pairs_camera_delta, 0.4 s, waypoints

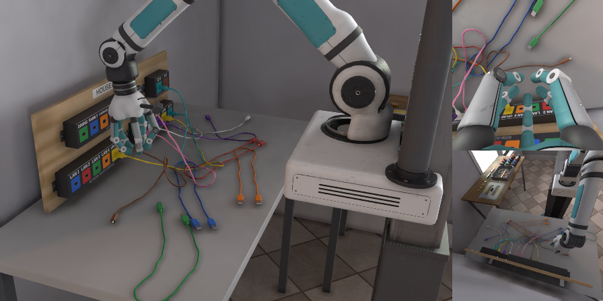R -232 -11 1329, 11 90 42, -99 12 1, 33, tips 0 -24 146, 22 -7 146, 14 20 146, -14 20 146, -23 -7 146. Base. Camera 707, 3 -91 -41

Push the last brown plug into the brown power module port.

position x=-18 y=+31 z=-26 rotation rx=-1.8 ry=+35.3 rz=+13.9 grip=-12 thumb thumb_x=+0 thumb_y=+3 thumb_z=-1 index index_x=-4 index_y=+1 index_z=-2 middle middle_x=-3 middle_y=-4 middle_z=-1 ring ring_x=+2 ring_y=-4 ring_z=-1 little little_x=+5 little_y=+1 little_z=-2 | base forward=+0 left=+0 turn_left=+0.0
